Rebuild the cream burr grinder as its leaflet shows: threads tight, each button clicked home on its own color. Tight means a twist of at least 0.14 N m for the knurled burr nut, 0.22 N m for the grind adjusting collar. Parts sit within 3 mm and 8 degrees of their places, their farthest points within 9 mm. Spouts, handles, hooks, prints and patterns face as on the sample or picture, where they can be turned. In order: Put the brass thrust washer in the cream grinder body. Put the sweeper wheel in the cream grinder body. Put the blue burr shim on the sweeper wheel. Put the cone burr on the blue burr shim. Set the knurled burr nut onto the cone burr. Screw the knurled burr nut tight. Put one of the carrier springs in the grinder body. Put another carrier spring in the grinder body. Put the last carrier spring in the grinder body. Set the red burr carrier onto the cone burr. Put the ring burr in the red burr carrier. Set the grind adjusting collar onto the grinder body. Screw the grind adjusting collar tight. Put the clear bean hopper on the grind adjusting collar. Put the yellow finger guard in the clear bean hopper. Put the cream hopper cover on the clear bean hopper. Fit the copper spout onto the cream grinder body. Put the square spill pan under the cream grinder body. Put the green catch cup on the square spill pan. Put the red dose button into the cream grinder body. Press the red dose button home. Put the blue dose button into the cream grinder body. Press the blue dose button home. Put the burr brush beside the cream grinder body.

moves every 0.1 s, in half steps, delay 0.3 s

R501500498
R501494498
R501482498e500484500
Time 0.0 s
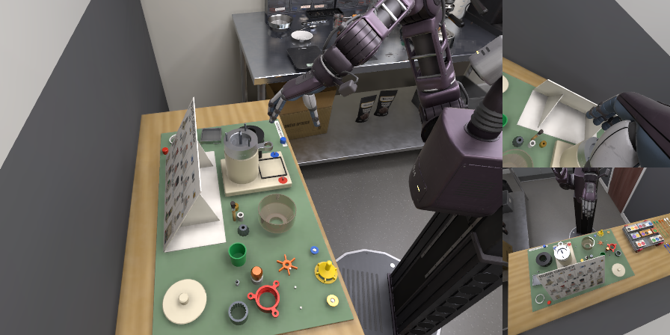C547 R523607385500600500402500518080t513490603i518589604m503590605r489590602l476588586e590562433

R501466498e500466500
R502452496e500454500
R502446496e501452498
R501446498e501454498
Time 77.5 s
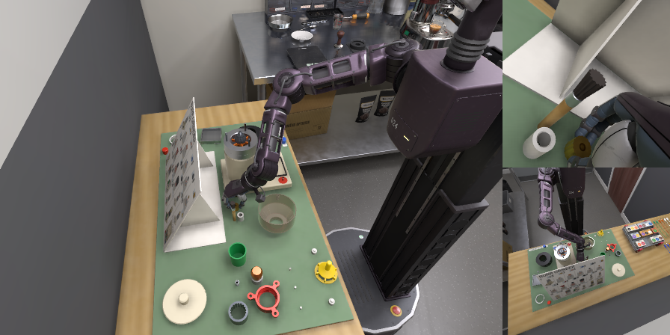C547 R483710402500600500400500508018t512523604i520554605m505554605r492534553l483533548e527628453

R503496499m500495498r500500498l501501498
R503486499r500500498
R501470498
R504450502500494500500r500500498l500500498
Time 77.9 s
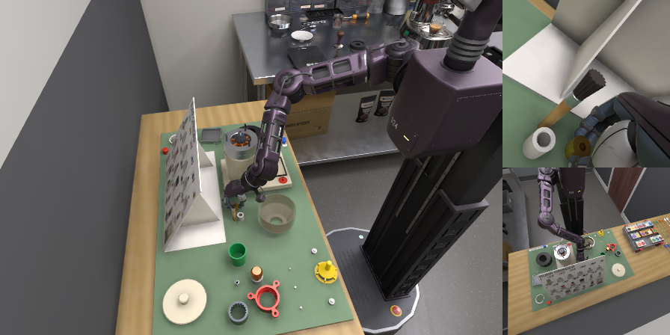C547 R483710402500600500400500508018t512523604i520553605m505554605r492534551l482533546e527628453

R507432505500488500500
R511412515500480500500t501514496i499492498r499501498e494432550
R514400519501474498500t502516495i498491497m500494498l500501499
R517392522501468498500t502518495i498490497m499493498
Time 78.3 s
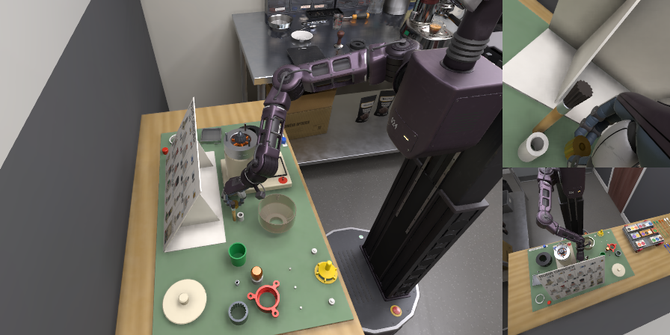C547 R483703402500600500400500505018t513523604i520553605m505554605r492534549l483534544e526623457

R516390524500466500500r500501499
R517388527500464500500m499493497l500501500
R517390527501462498500m500493497r500501499e529418565
R517394531501462498500e535420561
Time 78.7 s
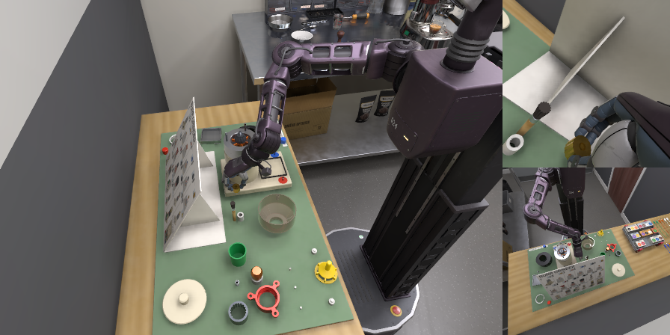C547 R486683406500600500401500487017t513524604i520553605m505554605r491535547l482535543e527608470

R514394539500462500500
R512402553500464500500
R509416565500466500500
R504440573501470498500
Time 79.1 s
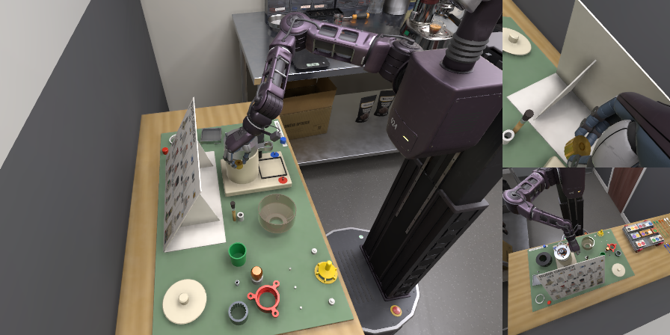C547 R488661412500600500408500462017t513524605i520554606m505553605r492536547l482535543e534593483

R496462575501476498500
R494486571500482500500
R494502560500486500500
R497516538e517512520
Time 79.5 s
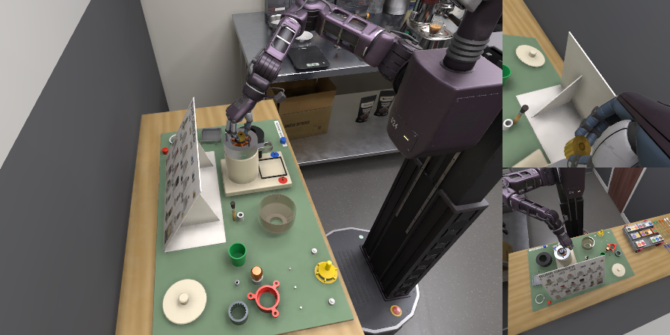C547 R490646426500600500418500442017t513524605i520554606m505553605r492536547l482535543e545588496

R498522514503496499500e504506506
R500520500t501514496i499490497m500495498e498502499
R501512498t501511497i499492498m500496499
hold
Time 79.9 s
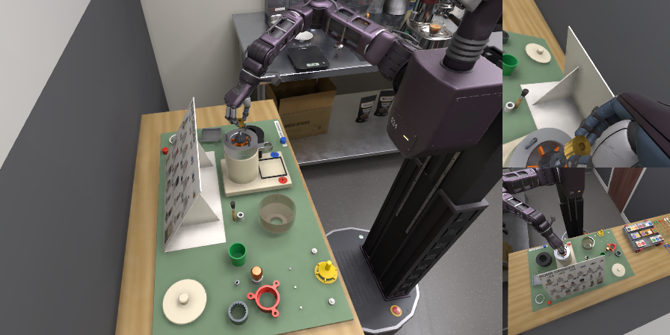C547 R488647437500600499423500436017t513524605i520554606m505553605r492536547l482535543e549591501

Rm500496498
hold
hold
R502500496499500502500
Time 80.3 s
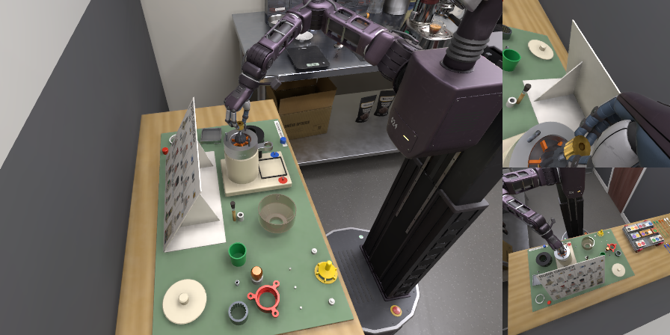C547 R488650437501600500424501435018t513524605i520554606m505554605r492536547l482535543e549591501

R501504498497500501500
R503508499496500500500
R502510501496500500500
R502510501496500500500
